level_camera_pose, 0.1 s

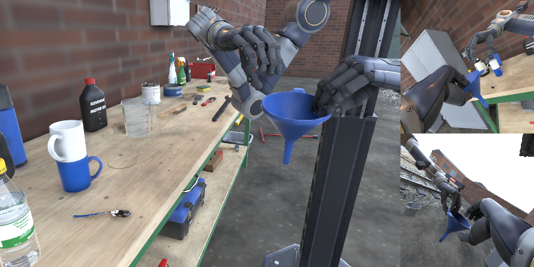R 126 82 520, 33 78 -53, 33 -62 -71, 41, tips 15 18 124, 21 75 125, 3 75 126, -13 76 121, -27 77 109. L 213 126 446, -61 77 17, 79 62 4, 0, tips 16 -37 124, 21 -53 126, 5 -52 125, -13 -55 121, -28 -62 110. Camera 422, 0 36 93, 100 -1 0
R532521380533578447533438429041t500500500i500500500m500500500r500500500l500500500 L553531362439577517579562504000t500500500i500500500m500500500r500500500l500500500

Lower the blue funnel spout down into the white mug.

R533521379529580448538440430041 L554531361442581511581559493000t501491497i499507497m500501500r500501500
